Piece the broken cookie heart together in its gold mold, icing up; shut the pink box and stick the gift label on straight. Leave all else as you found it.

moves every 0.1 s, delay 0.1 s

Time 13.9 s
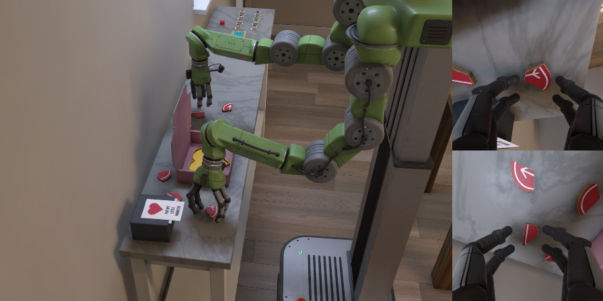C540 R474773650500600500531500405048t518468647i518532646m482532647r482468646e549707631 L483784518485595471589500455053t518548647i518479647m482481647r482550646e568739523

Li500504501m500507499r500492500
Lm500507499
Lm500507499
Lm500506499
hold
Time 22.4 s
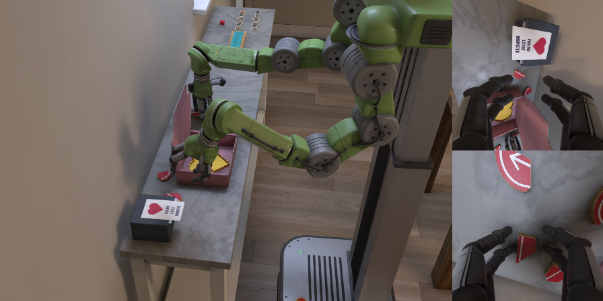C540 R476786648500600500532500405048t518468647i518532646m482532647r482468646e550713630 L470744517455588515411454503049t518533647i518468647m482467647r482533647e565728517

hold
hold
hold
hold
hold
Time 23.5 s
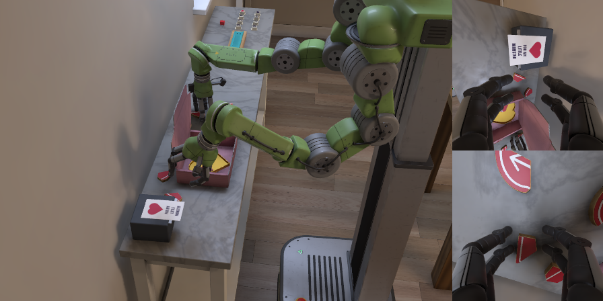C540 R476786648500600500532500405048t518468647i518532646m482532647r482468646e550713630 L470744515454587516412453507049t518533647i518468647m482467647r482533647e565726516

Rt500508500i500492500m500492500r500508500
Rt500501500i500498500m500498500r500502500
Rt500505499i500492499m500492499r500508499
Rt500504500i500497500m500496500r500503500
Ri500496500m500495500r500504500
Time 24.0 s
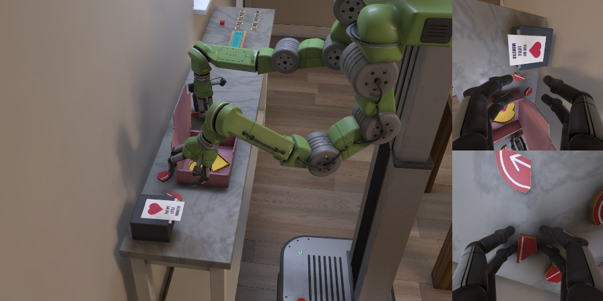C540 R476786648500600500532500405036t518473646i518525646m482526646r482475646e550714630 L470744515454587516412452507049t518533647i518468647m482467647r482533647e565726516

Rt500504500i500497500m500501500r500499500
Rt500501499i500496499m500495499r500505499
Rt500504498i500492497m500490497r500510497
Rt500506498i500489496m500486496r500514496
hold
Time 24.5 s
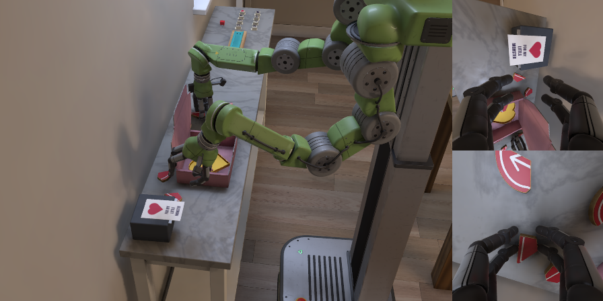C540 R476786648500600500532500405025t518478645i518520645m482524646r482476646e550714630 L470744515454587516412452507049t518533647i518468647m482467647r482533647e565726516

Ri500495499
hold
Rt500495502i500510504m500498500r500502500
Rm500498501r500502501
Rt500496502m500497501
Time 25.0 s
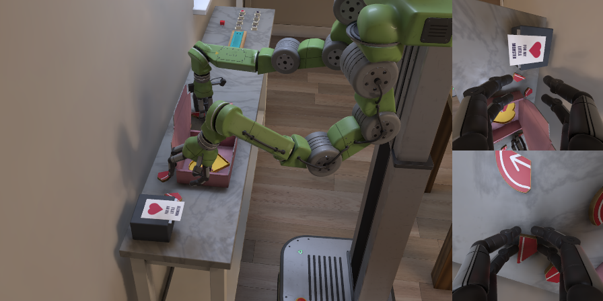C540 R476786648500600500532500405022t518480646i518518646m482524647r482476647e550714630 L470744515454587516412452507049t518533647i518468647m482467647r482533647e565726516

Rm500496500r500504500
R501498500m500495499
R501491500m500495499r500505499
R501481500m500494499
R502468499500497500500r500506499
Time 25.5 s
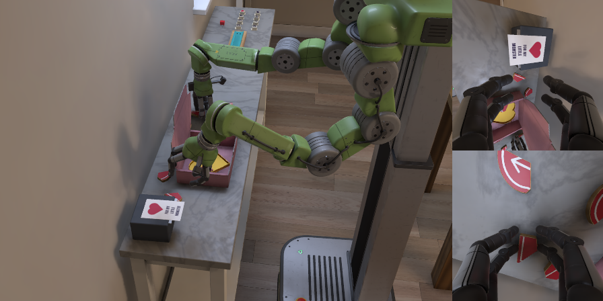C540 R476782648500600500532500405027t518479647i518521646m482524648r482476647e551712630 L470744515454587515412452507049t518533647i518468647m482467647r482533647e565726516

R503458497500492500500m500494498
R508461489500482500500m500493498
R513470482500473500500r500507498
R515482477500469499500m500493498
R515492475500468499500r500508498
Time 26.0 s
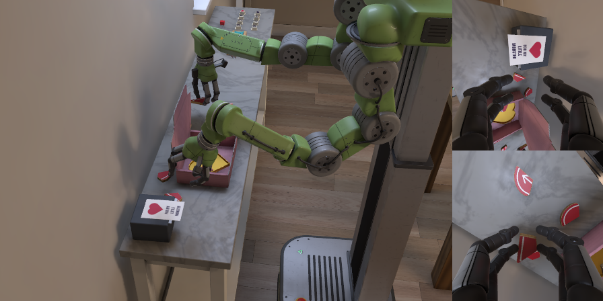C540 R480765643499600501560501420027t518479647i518521646m482523647r482476648e555707627 L470744515454587516412452507049t518533647i518468647m482467647r482533647e565726516

R515498475500468499500r500508497
R514500477500468499500m500492497r500509497e512505491
R512500478500468499500e510508493
R511499479499469499500m500491497e509507493
R511499479499469500500r500509497e509508494 Le501496500
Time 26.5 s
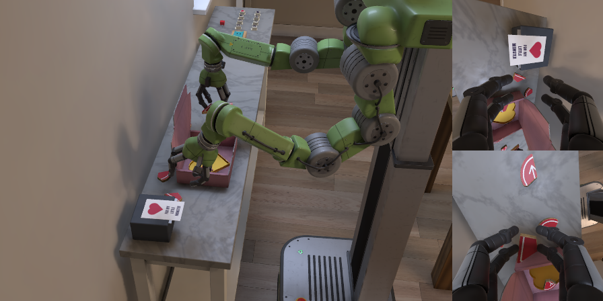C540 R488764629500600501597500475027t518479647i518521646m482524647r482477647e564709622 L470744515454587515412452507049t518533647i518468647m482467647r482533647e565727516

R511500479500468500500e509507493
R511500478500468500500m500490497r500510497e508504494
R510500478500469499500e507503494
R509499478500469500500e506506494 Le499499500
R509500477499469500500m500489497r500511497e507504495
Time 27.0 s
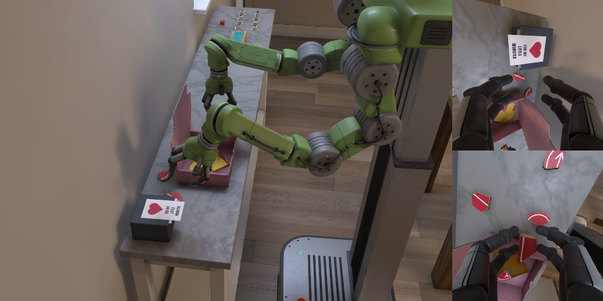C540 R492764618500600501596500529027t518479647i518521646m482523647r482477647e569711619 L470743515454587516412452507049t518533647i518468647m482467647r482533647e565726516

R511500477499468499500e507502495
R511499477500468500500e506502495
R511500476500469500500m500488497e507502495
R511500476500469500500r500512497e505505495 Le499499500
R511499475500469500500e506503495
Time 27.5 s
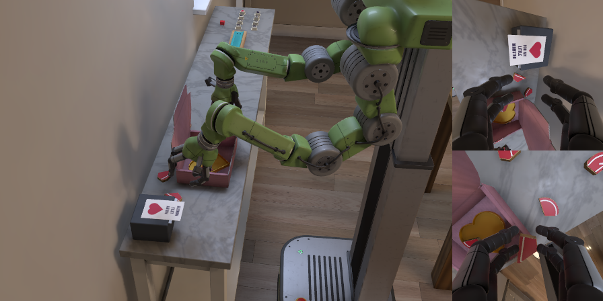C540 R498764605500600501562500579027t518479647i518521646m482523647r482477647e574713616 L470743515454587516412452507049t518533647i518468647m482467647r482533647e566726516

R512500474499469499500m500487497e506502495
R512499473499469499500r500513497e504503495 Le499499500
R510500472500469500500
R504500470500469500500m500487496
R497500469499469500500
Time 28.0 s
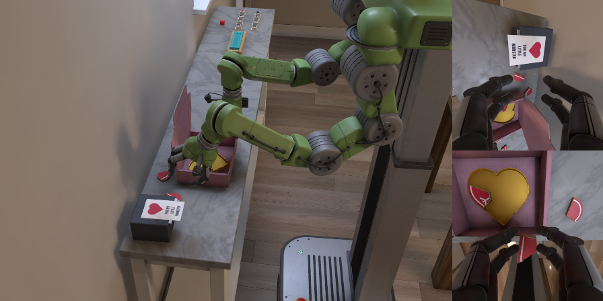C540 R504764588500600501500499600027t518479647i518521646m482523647r482477647e576714612 L470743515454587516412452507049t518533647i518468647m482467647r482533647e566726516

R487499471499469500500m500486496r500514496
R480499475499469500500
R474501477499469500500m500486495r500514495
R472505477499469500500r500515495
R476517481499473501500
